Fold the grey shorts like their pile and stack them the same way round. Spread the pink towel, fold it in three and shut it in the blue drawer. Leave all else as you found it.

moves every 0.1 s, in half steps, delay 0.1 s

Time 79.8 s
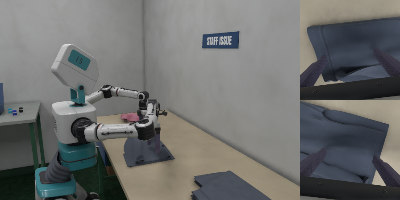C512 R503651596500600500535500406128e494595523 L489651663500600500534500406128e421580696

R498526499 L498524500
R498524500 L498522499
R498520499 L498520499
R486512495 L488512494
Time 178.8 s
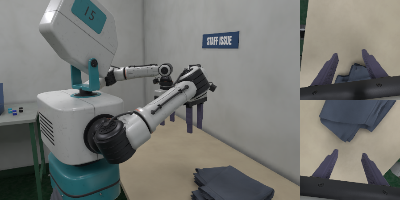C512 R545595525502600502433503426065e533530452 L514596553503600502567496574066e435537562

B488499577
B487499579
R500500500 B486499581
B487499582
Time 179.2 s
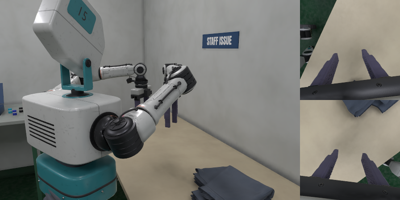C512 R522596544502600503450503413065e526530467 L486596565502600503550497587066e410537558

B487499582
L500500500 B487499582
R500500500 B486499582
B486499582
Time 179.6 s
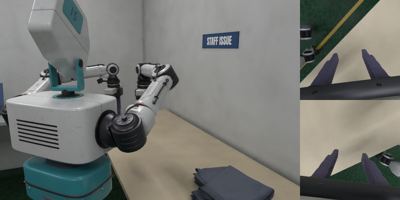C512 R485596561501600503477503403065e509530491 L444596570501600503523497597066e369537539

B487499581
B487499579
B488499577
B488499575
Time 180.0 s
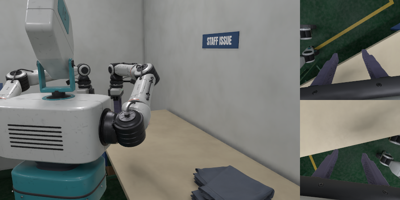C512 R449596566500600503502503400065e490530504 L407596565500600503498497600066e343537517

B488499572
B489500568
B490500565
B490499561
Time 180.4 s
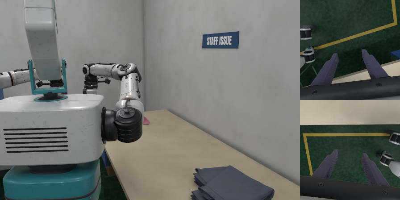C512 R418595563500600503524503403065e472530512 L377595553500600504476496597066e326537493

B490499557
B491500552
R502500500 B492500548
L500500502 B493500543
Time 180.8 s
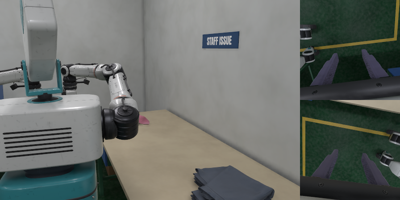C512 R394595556499600503541503409065e458530515 L356595539499600503459496591066e316537472

L502500501 B494499537
B495499531
R502500501 B496500526
B497500520
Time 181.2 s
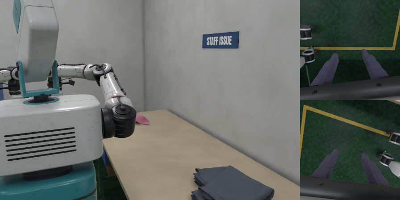C512 R381596550498600503550503414065e449530516 L345595529498600503450496586066e312537459

B498500514
R502500501 L502500501 B499500508
hold
B503500500
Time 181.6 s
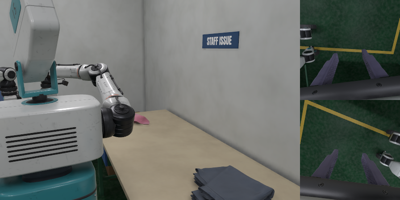C512 R376595548498600503554503416065e446530516 L341595525498600503446496584066e312537455

B508500500
B513500500
B518500500
B524500500
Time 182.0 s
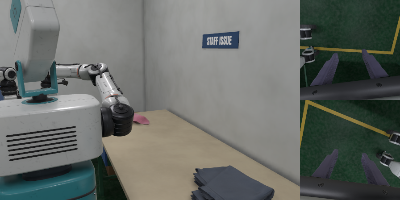C512 R375595551498600503554504416065e445530519 L340595528498600503446496584066e310537458

B529500501
B533500501
B537500500
B541500500
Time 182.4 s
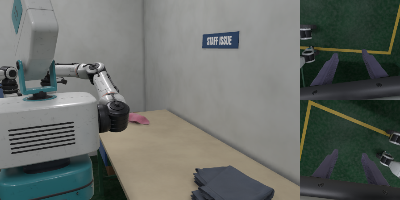C512 R370595562498600503554504416065e440530531 L334595540498600503446496584066e305537469

B545500500
B549500500
B552500500
B556500500
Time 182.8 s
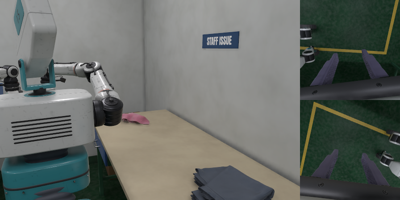C512 R361595583498600503554504416065e430530554 L325595561498600503446496584066e295537493

B559500500
B562500500
B564500500
B566500500
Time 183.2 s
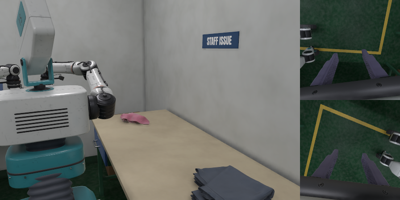C512 R350595608498600503554504416065e419530580 L315595585498600503446496584066e284537519

B568500500
B570500500
B571500500
B572500500
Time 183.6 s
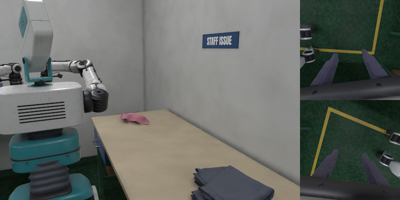C512 R338595636498600503554504416065e406530609 L302595614498600503446496584066e272537547

B572500500
B572500500
B572500500
B572500500
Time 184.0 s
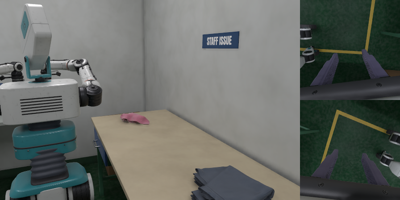C512 R325596666498600503554503416065e393530638 L289596644498600503446497584066e259537577

B571500500
B569500500
B567500500
B565500500
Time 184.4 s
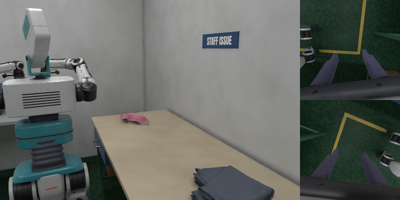C512 R314596692498600503554503416065e384530660 L278596669498600503446497584066e249537599

B563500500
B561500500
B558500500
B555500501
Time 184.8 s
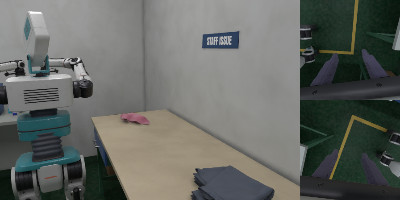C512 R301596721498600503554503416065e370530692 L265596699498600503446497584066e235537631

B551500501
B547500500
B544500499
B540500500
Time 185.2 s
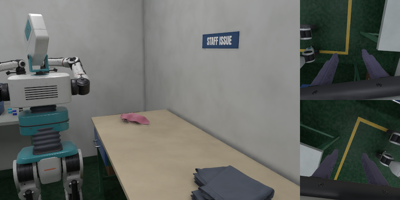C512 R292596742498600503554503416065e361530712 L256596719498600503446497584066e227537651

B535500500
B530500500
B526500500
B521500500
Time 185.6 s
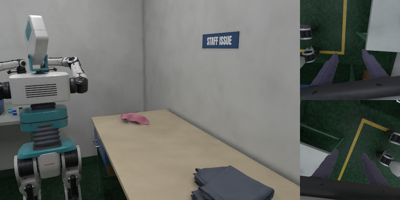C512 R286596754498600503554503416065e357530723 L251596732498600503446497584066e222537661

B516500500
B512500500
B507500500
B502500499
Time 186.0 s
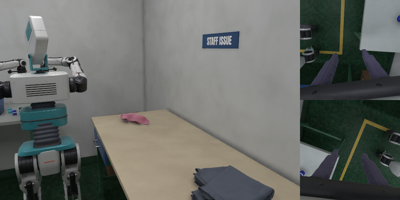C512 R283596762498600503554503416065e353530730 L248596739498600503446497584066e219537669

B501500494
B503500486
B505500478
L501502504 B507500470
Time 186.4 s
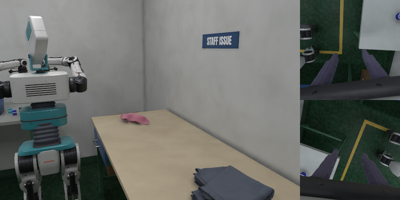C512 R285595763498600503552504415065e355530730 L250595741498600503448496585066e219537672

R502500501 L502500501 B509500463
B510500456
B511500449
B513499443
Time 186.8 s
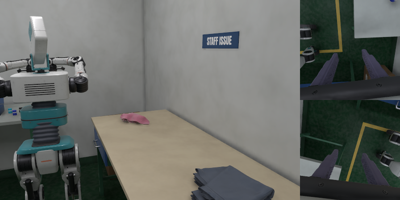C512 R302596772499600503540504409065e369530730 L264596755499600503460497591066e226537693

R502500500 L502500501500502500500 B514499437
B515499432
R502500500500502500500 B516499429
B516499426
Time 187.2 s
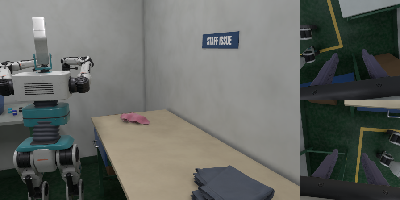C512 R330596781499600504521504402065e387530727 L289596773499600503480497598066e239537720

B517499423
B518499420
B518498420
B518498420
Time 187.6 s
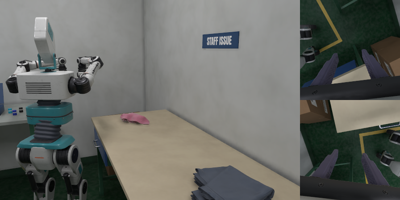C512 R364596785500600504496504400065e407530717 L323596786500600503504497600066e262537748

B517499421
B517499422
B517499424
B516499427
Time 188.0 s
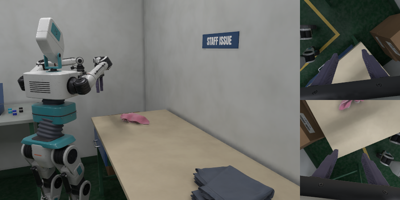C512 R395596780501600503474504403065e420530707 L354596791501600503526497597066e284537764

B515499431
B514499436
B513499442
B512499447
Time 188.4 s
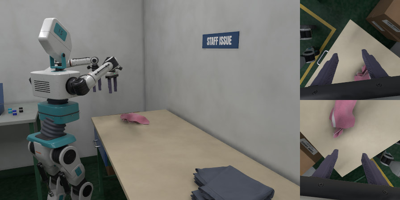C512 R427596768502600503452504412065e435530690 L390596788501600503548497588066e318537780

B510500453
L498500500 B509500460
R499498502 B507500468
R499500502 B506500476
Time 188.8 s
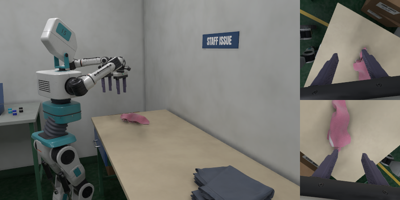C512 R444595758502600503440504420065e440530680 L410596783502600503560497580066e335537784

B504500484
R499500502500498500500 L498500500500498500500 B502500491
hold
hold
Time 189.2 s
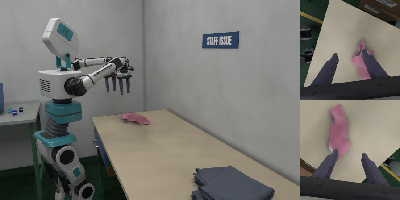C512 R449596754502600503438503422065e442530678 L416596780502600503562497578066e340537785

hold
hold
hold
B505500499
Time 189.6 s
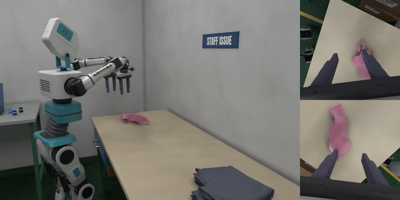C512 R448596754502600503438503422065e441530678 L416596780502600503562497578066e340537785

B517500496
B531500493
B540500491
B539500492
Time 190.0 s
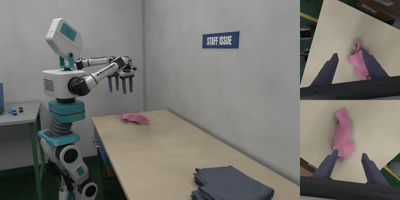C512 R459596760502600503436504423065e450530684 L427596787502600503564496577066e351537793

B526500495
B509500498
hold
hold
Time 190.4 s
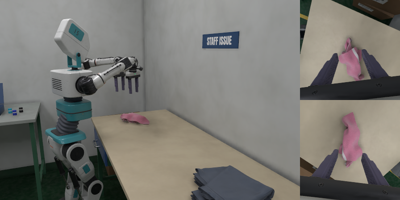C512 R465595764502600503436503424065e456530687 L433596791502600502565497576066e357537797

hold
hold
hold
hold
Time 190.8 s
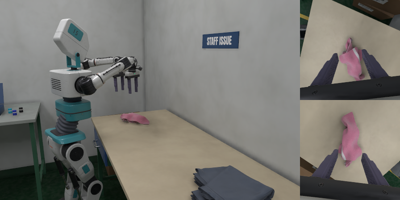C512 R465596764502600503436503424065e455530687 L433596791502600503564497576066e357537797

R507506494500498500485 L501510496503500497480
R516514488500494500500 L500522492509500494500
R523518484500492500500 L501528487510500491500
R525518482500492500500 L501530487510500489500
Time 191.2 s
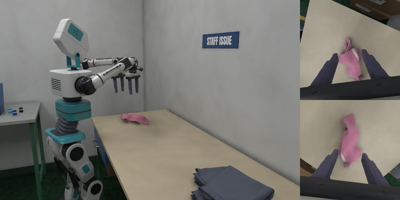C512 R467598762502600503438503422065e457531686 L433599789505600507564491576060e356537798

R525520482500492500500 L501532485512500489500
R526522481500492500500 L501534485514502489500
R528524479500492500500 L500538484514502489500
R528524479500490500500 L500538482513500487500
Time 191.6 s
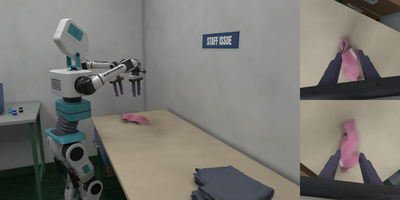C512 R473603757502600503444504418050e462534681 L433607786515597518563476574046e353539800

R528526479500490500500e515506478 L499538480515500486500e498502500
R528530479502490500500 L499540478516500488500e504500499
R528532479501488498500 L500540475515502486500e510506498
R530534479500488498500 L498540474515502486500
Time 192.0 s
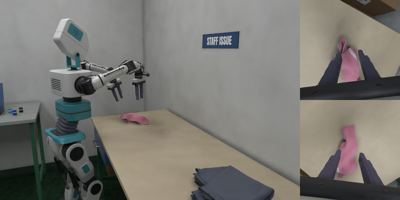C512 R480609752502600504451505413050e466536676 L433616781526592530560461570046e353540800

R526534481500488500500 L498538472515500486500
R525536482500490500500 L497538470517500486500
R523538482500490500500 L497538468517502486500
R521540485500488500500 L497536468515502486500
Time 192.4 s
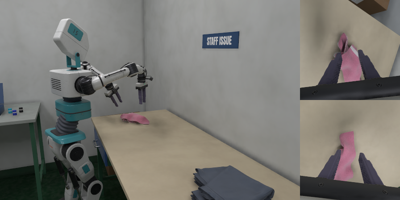C512 R485616749502600504457504410050e469539673 L432624775535585540556447564046e357543799

R518540488500488500500 L497534468515500486500
R516540488500490500500 L497532468515500486500
R516540490501490498500e507516494 L497532468515500486500
R514542491501490498500e505514495 L495530470516500488500e553526465
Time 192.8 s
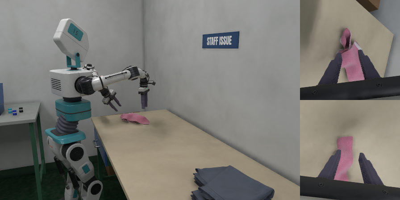C512 R489627746502600504467505406050e471545671 L431632767545574550549433556046e370550793

R513538493500490500500 L495528470514502489500
R511536493500492500500 L497526470512502489500
R509536494500492500500 L496524472512500489500
R509532494500492500500 L496522476512500491500
